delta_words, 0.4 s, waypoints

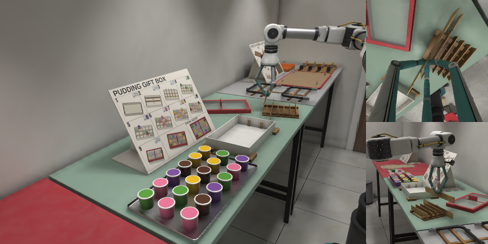R 402 382 1304, -1 100 1, 93 1 -36, 0, tips 0 -9 198, 2 2 198, -6 3 198. Base. Camera 482, -1 37 93, 100 4 0

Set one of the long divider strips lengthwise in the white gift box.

R left 74 up 5 near 153 tipaway 1 cw 7 open 6t500511496i486491493m516492493 B500500500
